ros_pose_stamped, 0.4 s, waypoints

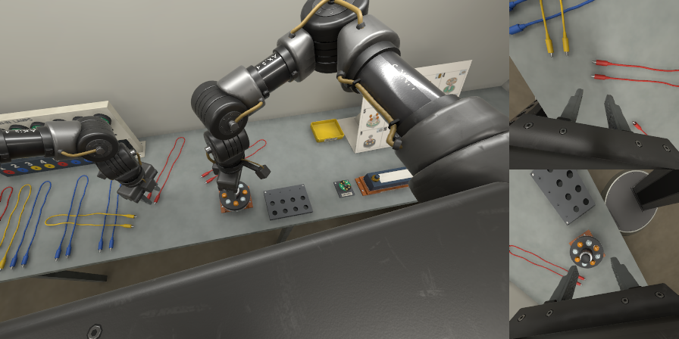R 391 -32 982, 0 0 -100, -91 41 0, 60. L 479 240 881, 0 0 -100, 83 -56 0, 41. Base. Head -15 60. Camera 115 -17 1542, 48 -13 -87, -26 -97 0
right_pose: {position: {x: 0.3915, y: -0.0320, z: 0.9821}, orientation: {x: 0.545, y: -0.839, z: -0.001, w: 0.001}}
right_gripper: {position: 0.0597}
left_pose: {position: {x: 0.4786, y: 0.2396, z: 0.8810}, orientation: {x: 0.882, y: 0.471, z: -0.003, w: 0.001}}
left_gripper: {position: 0.0405}
base: {forward: 0.0000, left: 0.0000, turn_left: 0.000}
head: {pan: -0.263, tilt: 1.046}

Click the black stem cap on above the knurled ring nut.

finished: true
